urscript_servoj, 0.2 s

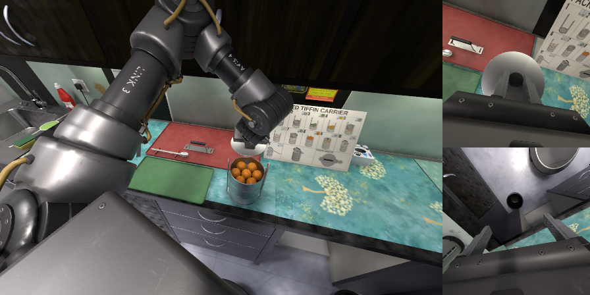R joints -5 132 -6 120 -57 30 128, 355 -524 327, 0 0 -100, 0 100 0, 110. L joints 121 11 -128 120 -74 -20 40, 567 205 257, 59 26 -76, 41 -91 0, 28. Torso joints 803. Base. Head 33 44. Camera 119 44 663, 61 39 -69, 54 -84 0
servoj([-0.0869, 2.3057, -0.1036, 2.0886, -0.9955, 0.5239, 2.2402]) # right
rq_move(0) # right
servoj([2.1129, 0.1925, -2.2270, 2.1012, -1.2883, -0.3471, 0.6897]) # left
rq_move(190) # left
set_torso([0.803])
set_base([0.000, 0.000, 0.0000])
set_head([0.5704, 0.7680])

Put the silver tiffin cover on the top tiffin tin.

servoj([-0.0870, 2.3049, -0.1041, 2.0872, -0.9952, 0.5239, 2.2389]) # right
servoj([2.1692, 0.0514, -2.2533, 2.2405, -1.2745, -0.3075, 0.9300]) # left
rq_move(213) # left
set_base([0.000, 0.000, -0.0001])
